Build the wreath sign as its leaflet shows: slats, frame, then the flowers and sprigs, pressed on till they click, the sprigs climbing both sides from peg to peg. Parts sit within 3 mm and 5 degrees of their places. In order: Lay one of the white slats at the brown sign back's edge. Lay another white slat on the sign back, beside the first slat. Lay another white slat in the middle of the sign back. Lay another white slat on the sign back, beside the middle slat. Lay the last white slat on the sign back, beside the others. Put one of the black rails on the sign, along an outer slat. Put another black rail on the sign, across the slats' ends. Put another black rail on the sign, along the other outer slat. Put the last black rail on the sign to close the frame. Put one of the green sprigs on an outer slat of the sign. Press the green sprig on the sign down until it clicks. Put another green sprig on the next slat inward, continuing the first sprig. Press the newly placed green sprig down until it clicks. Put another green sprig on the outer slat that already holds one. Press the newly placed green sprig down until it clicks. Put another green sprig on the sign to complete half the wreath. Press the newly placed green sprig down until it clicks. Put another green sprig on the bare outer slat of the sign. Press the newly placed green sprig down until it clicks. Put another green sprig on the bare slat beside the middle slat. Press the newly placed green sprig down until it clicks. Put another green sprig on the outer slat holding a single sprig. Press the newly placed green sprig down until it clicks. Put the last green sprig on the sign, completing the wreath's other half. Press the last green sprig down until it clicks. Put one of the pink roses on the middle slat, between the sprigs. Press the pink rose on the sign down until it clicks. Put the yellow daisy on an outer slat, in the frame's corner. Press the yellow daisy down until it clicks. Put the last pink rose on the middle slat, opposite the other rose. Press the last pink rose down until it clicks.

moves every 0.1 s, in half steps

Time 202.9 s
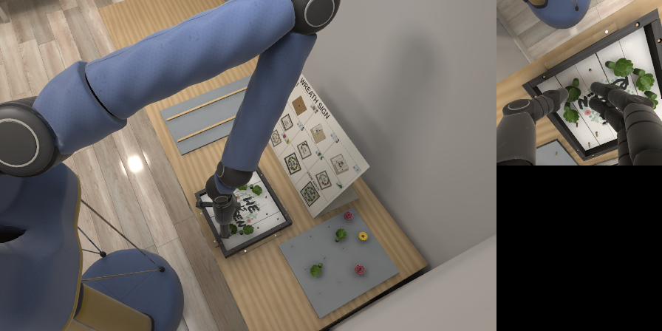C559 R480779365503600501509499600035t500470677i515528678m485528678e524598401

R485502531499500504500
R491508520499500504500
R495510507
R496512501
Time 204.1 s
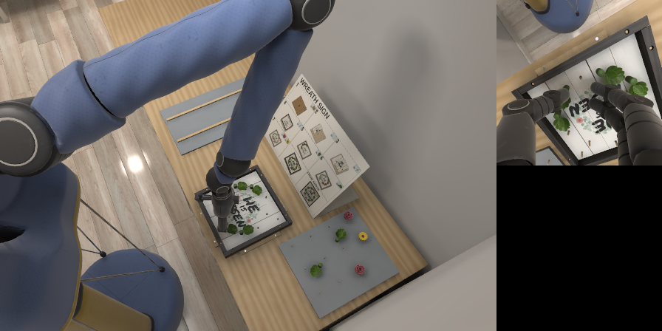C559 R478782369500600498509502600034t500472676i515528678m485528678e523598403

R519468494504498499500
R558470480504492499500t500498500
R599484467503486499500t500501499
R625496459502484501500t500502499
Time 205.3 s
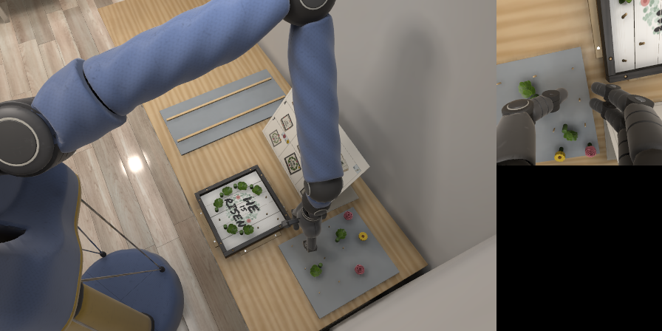C559 R546777351500600500478500598037t500470677i515529678m485529678e523596401

R628498482497486497500
R611500503497492497500
R591502526495496496500
R568506530
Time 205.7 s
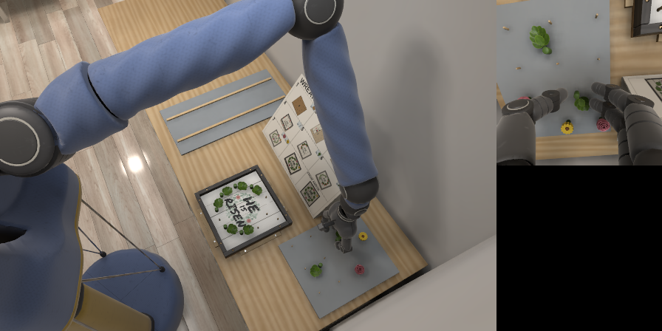C559 R570778351500600497471503596037t500470677i515529678m485529678e525600398

R548508526
R523506512
hold
R498498499
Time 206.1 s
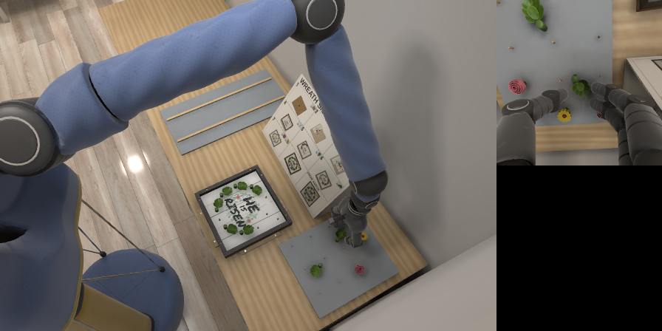C559 R577780354501600496471504596037t500470677i515529678m485529678e526601397

hold
R498500499
R498516499
R499532497500498500500
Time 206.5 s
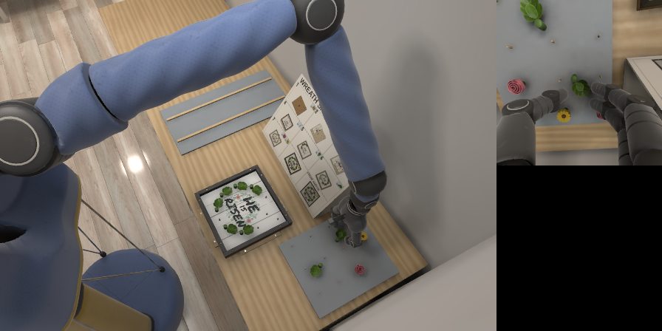C559 R577781355501600497471504596037t500470677i515529678m485529678e526602397

R498534495
R499526497
R498512499
hold
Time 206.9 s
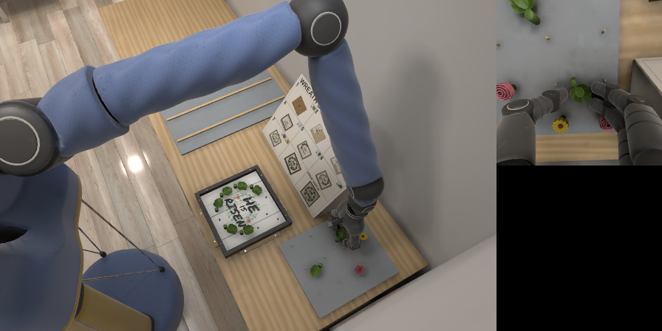C559 R577787355501600496471504596037t500470677i515529678m485529678e528606394

R496496499
hold
Rt500504500i500495500m500495500
Rt500505500m500494500
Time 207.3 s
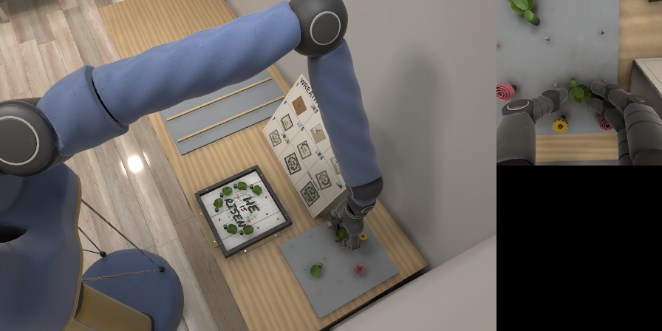C559 R577787355501600496471504596035t500470677i515528678m485528678e528606394

Rt500505500i500495500
Rt500499500i500495500m500499500
Rt500499500i500498500
Rt500504499i500498499m500496499
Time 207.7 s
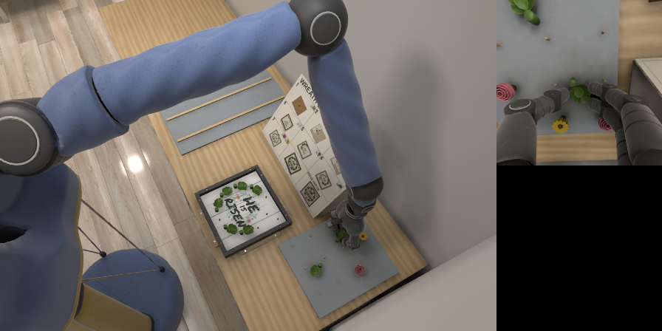C559 R577787355501600496471504596031t500471677i515523679m485525679e528606394

Rt500508498i500498499m500495498
Rt500506499i500499500m500496499
Ri500498499
Rm500496499
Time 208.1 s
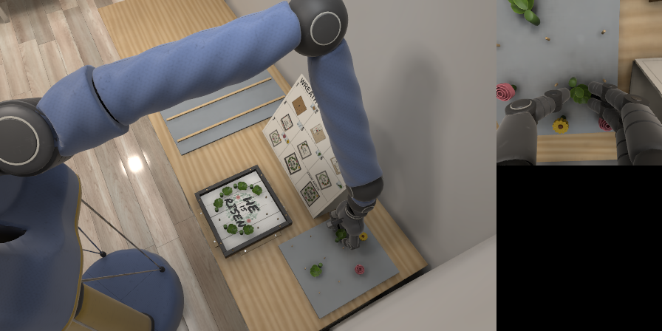C559 R577787355501600496471504596029t500473677i515524678m485525678e528606394

Ri500497499
Rt500505498
hold
hold
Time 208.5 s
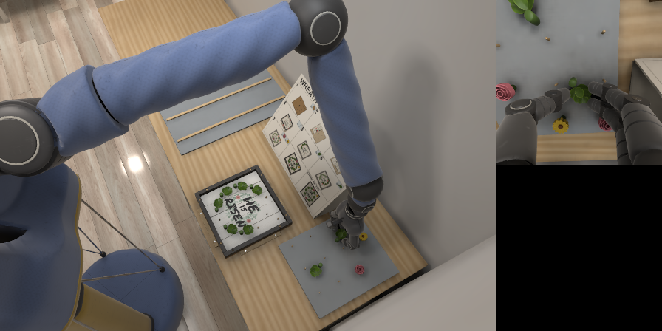C559 R577787355501600496471504596029t500473677i515524678m485525678e528606394

R499496497
R499492497
R498486499
R496478499
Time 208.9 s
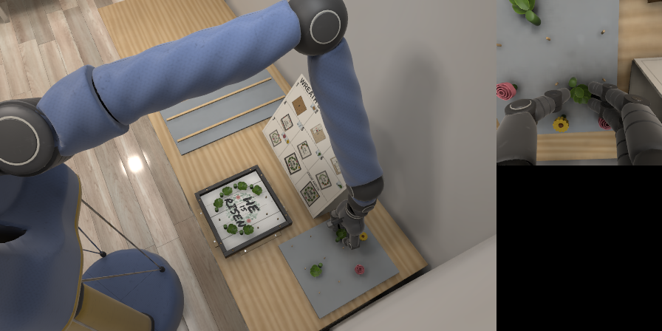C559 R577786355501600497471504596029t500473676i515524678m485525678e528606395

R495464496
R488452492
R454458480504500501500
R418474462506500502500m500495499
